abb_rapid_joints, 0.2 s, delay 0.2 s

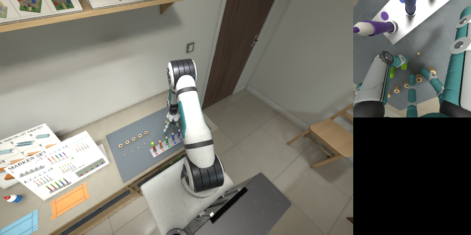R joints 20 55 102 1 23 -21, 534 -172 90, -1 1 -100, 100 0 -1, 37, tips 0 -27 146, 113 -37 129, 16 22 147, -16 21 147, -113 -37 129. Torso joints 862. Base. Camera 5 145 1000, 50 -33 -80, -55 -84 0
MoveAbsJ [20.1,54.9,102.2,0.8,23.4,-20.9], vmax, fine, tool0;
g_MoveTo 37.5;
Set_thumb [0.0,-26.8,146.3];
Set_index [112.7,-36.9,129.2];
Set_middle [15.8,21.7,146.7];
Set_ring [-15.8,21.4,146.7];
Set_little [-113.0,-36.7,129.0];
Set_torso [861.8];
Set_base [0.0,0.0,0.0];

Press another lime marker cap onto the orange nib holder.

MoveAbsJ [23.4,59.7,96.4,0.1,24.0,-23.6], vmax, fine, tool0;
g_MoveTo 36.9;
Set_thumb [0.0,-26.8,146.6];
Set_index [112.0,-36.4,129.6];
Set_middle [15.8,21.5,146.8];
Set_ring [-15.6,21.4,146.7];
Set_little [-112.7,-36.7,129.3];
Set_base [-0.2,0.2,0.0];
